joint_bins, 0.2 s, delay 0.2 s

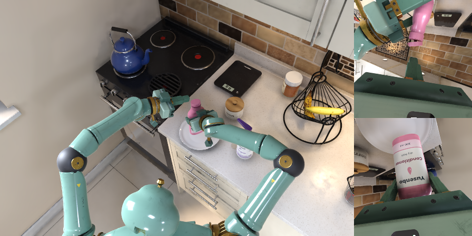R joints -31 135 51 111 87 -44 69, 628 -185 169, 74 27 -62, -34 94 0, 74. L joints 148 3 -132 73 -127 -28 -79, 616 -147 308, 32 -91 -27, 94 34 0, 0. Torso joints 225. Camera -147 -151 1254, 58 4 -81, -6 -99 -9

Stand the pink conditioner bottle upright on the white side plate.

121 128 126 125 119 133 129 149 132 136 126 136 127 126 127 0 128
